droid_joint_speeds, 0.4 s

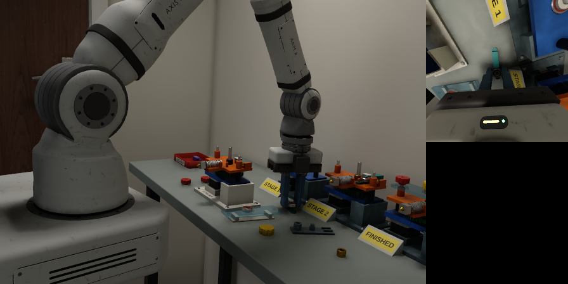R joints 3 39 113 0 29 -66, 547 -25 20, -1 0 -100, 89 -45 -1, 21. Torso joints 471. Base. Camera -233 -660 349, 63 75 -20, 77 -64 5

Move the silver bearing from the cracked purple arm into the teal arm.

[0.00, 0.00, 0.00, 0.00, 0.00, 0.00, 0.68, 0.001, 0.000, 0.000, 0.000]
